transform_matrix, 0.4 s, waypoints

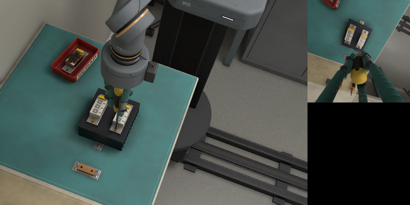R 570 -76 1040, -1 0 -100, -91 42 0, 28. Base. Camera 1113 77 1915, -55 -7 -83, -33 93 14
matrix: -0.416 -0.909 -0.005 0.570 -0.909 0.416 -0.003 -0.076 0.005 0.004 -1.000 1.040; gripper: 0.028
base: 0.000 0.000 0.000

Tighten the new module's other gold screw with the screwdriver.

matrix: 0.317 -0.948 -0.003 0.570 -0.948 -0.317 -0.005 -0.074 0.004 0.004 -1.000 1.039; gripper: 0.019
